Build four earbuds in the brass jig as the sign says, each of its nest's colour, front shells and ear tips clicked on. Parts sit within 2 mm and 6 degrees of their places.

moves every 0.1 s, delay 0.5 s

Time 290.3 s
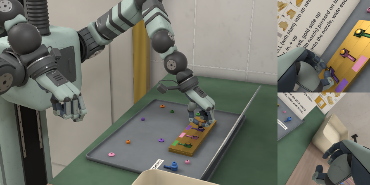C522 R460598445500600500583500444010t514523590i514556592m506536562r492534555e375555459 L545633508501600500418501557002t514473590i515452592m506463559r492465552e510550582

L500500502
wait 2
L500502501
L500504502
L500503502
L501502501
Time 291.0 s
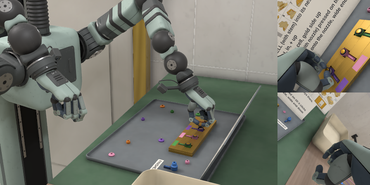C522 R460598445500600500583500444010t514523590i514556592m506536562r492534555e375555459 L546633509501600500418501557002t514473590i515452592m506463559r492465552e510550582

L501501501
L501501501
L501501501
hold
hold
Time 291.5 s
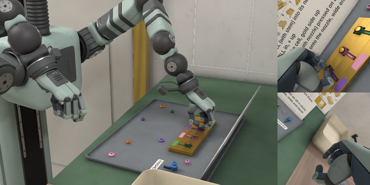C522 R460598445500600500583500444010t514523590i514556592m506536562r492534555e375555459 L546634509501600499418501557002t514473590i515452592m506463559r492465552e510551582

L500500501500501500500i500502499
Lt500499500i500501500
L500500501500501500500t500501500i500499500
hold
Lt500502500i500498500
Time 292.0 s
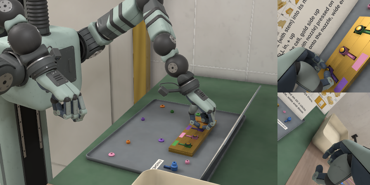C522 R460598445500600500583500444010t514523590i514556592m506536562r492534555e375555459 L546635509501600499418501557002t514473590i515452592m506463559r492465552e510552582

hold
L499496502t500504500i499496500
L498493501t500501500i499496500m500500501r500500501
L489493497500502500500t500504500i499494500m500500502r500501502
L477496493500504500500t500505501i499493500r500501503
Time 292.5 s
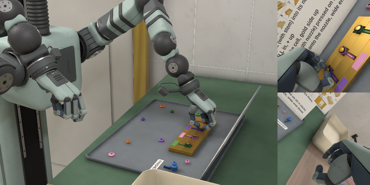C522 R460598445500600500583500444010t514523590i514556592m506536562r492534555e375555459 L546635508501600500419501558003t514473590i515452592m506463559r492465552e511552582

L464498489500505500500t500504500m500500503
L455500485500506500500t500501500
L453503484500507500500r500500501
L457505486500507500500e492500485
L466505490500506500500
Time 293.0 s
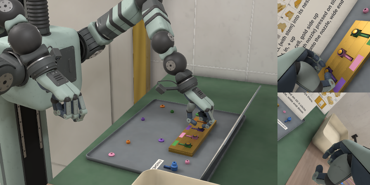C522 R461598445500600500583500444010t514523590i514556592m506536562r492534555e375555459 L543633507501600500420501560010t514477590i515446592m506464560r492466553e510550582

L478505494
L489503497500501500500
L496500499499501500500
hold
L500499502
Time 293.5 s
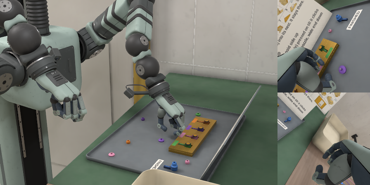C522 R460598445500600500583500444010t514523590i514556592m506536562r492534555e375555459 L520635500501600500428501569014t514479591i514442592m506464562r492466555e504548575

Lt500498500i500502500
L500502501t500498499i500502499
L500504501t501496499i501504499m500500498r500500498
L500507501t500501500i500501500m499500500r499500500
L500508501t500499500i500502500m500500499r500500499
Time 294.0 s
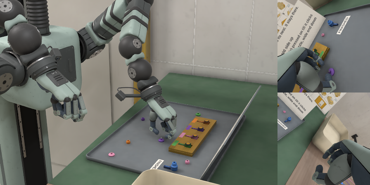C522 R460598445500600500583500444010t514523590i514556592m506536562r492534555e375555458 L516636498501600499429501570014t514479591i514442592m506464562r492466555e502548573

L500506501t500501501i500500501m500500501r500500501
hold
L499500501i500499500
Lt500499500i500502500
Lt500495500i500505500
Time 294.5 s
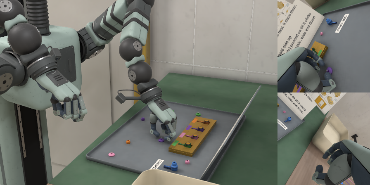C522 R460598445500600500583500444010t514523590i514556592m506536562r492534555e375555458 L516638498501600499429501571010t514477590i515445591m505464562r491466555e503549572

hold
Li501506500
Lt500499500i501506500
Lt500501498i500503498
Lt500498498i500503497m500500498r500500498
L500499501m500500497
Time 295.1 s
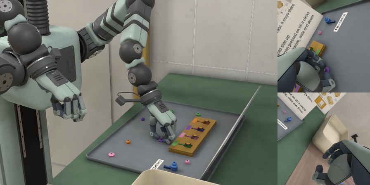C522 R460598445500600500583500444010t514523590i514556592m506536562r492534555e375555458 L516639498501600499429501571007t514475591i515447592m505464562r492466555e503550571

L500496501t501496499i501502499r500500497
L500493501500500500500m500500497
L500491501i500503500r500500498
Lt500497499r500499498
hold
